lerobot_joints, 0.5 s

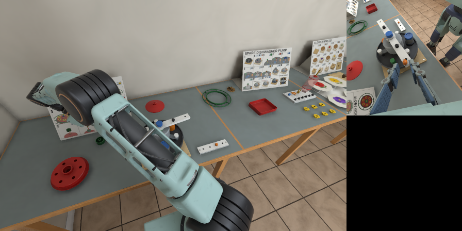R joints -37 56 4 60 -29 101 -33, 487 216 213, -16 -69 -70, -98 21 1, 31. Torso joints 439. Base. Camera -3 110 727, 67 -22 -71, -31 -95 0
{"j1.pos": -37.4, "j2.pos": 56.2, "j3.pos": 3.6, "j4.pos": 60.2, "j5.pos": -28.8, "j6.pos": 101.5, "j7.pos": -33.4, "grip.pos": 22, "t1.pos": 438.6, "forward.pos": 0.0, "left.pos": 0.0, "turn_left.pos": 0.0}

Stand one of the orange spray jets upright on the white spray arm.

{"j1.pos": -36.1, "j2.pos": 54.8, "j3.pos": 3.4, "j4.pos": 67.9, "j5.pos": -28.9, "j6.pos": 95.4, "j7.pos": -31.5, "grip.pos": 22, "t1.pos": 438.6, "forward.pos": -0.1, "left.pos": 0.0, "turn_left.pos": 0.0}
